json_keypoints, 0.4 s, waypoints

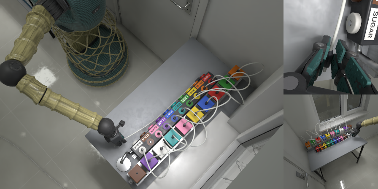R 835 -470 78, 26 5 -96, 93 -27 24, 14. Base. Camera 1115 -548 1630, -23 22 -95, 74 67 -2
{"arm": {"points": [803.0, -475.6, 193.1, 819.0, -465.0, 73.5, 850.6, -474.3, 81.7]}, "base": [0.0, 0.0, 0.000]}

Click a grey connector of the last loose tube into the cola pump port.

{"arm": {"points": [705.6, -454.8, 209.1, 763.4, -426.7, 107.3, 777.8, -438.8, 114.1]}, "base": [0.1, 0.0, 0.000]}
